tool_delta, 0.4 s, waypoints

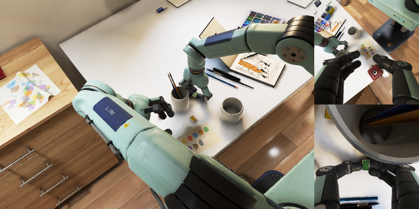R 72 972 675, 0 100 0, -73 0 68, 15, tips 0 -21 158, 15 17 160, -15 16 160. L -47 715 396, 53 82 21, 4 23 -97, 34, tips 0 29 177, 15 -27 178, -15 -27 178. Camera 975, -9 83 54, 99 10 0

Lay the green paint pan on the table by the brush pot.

R500499499500500500502t500499500i500501500m500501500 L500500500500500500501t500500500i500500500m500500500
